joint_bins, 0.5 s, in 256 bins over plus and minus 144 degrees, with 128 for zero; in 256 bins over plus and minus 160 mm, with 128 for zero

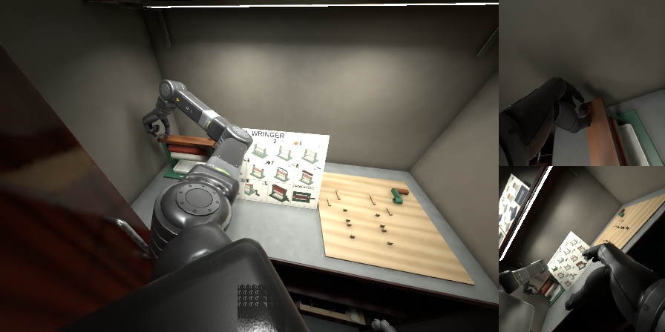R joints -31 12 -3 138 -86 58 -163, 197 -21 182, -28 96 6, 96 27 3, 96, tips 15 -12 123, 21 106 124, 4 106 125, -13 107 122, -28 104 102. L joints 66 51 80 73 -88 -77 34, -29 823 212, -6 5 -100, 89 -45 -7, 20, tips 15 -23 125, 15 -71 126, 6 -43 74, -10 -41 66, -22 -39 59. Torso joints 390. Base. Head 63 41. Camera 27 78 590, 34 67 -66, 89 -45 0

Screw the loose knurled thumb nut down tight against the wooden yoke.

128 128 128 128 128 128 128 255 128 128 128 128 128 128 128 128 128 128 128 128 128 128 128 133 141 122 99 121 107 172 52 128 128 128 128 128 128 128 128 128 128 128 128 128 128 128 128 128 128 128 128 128
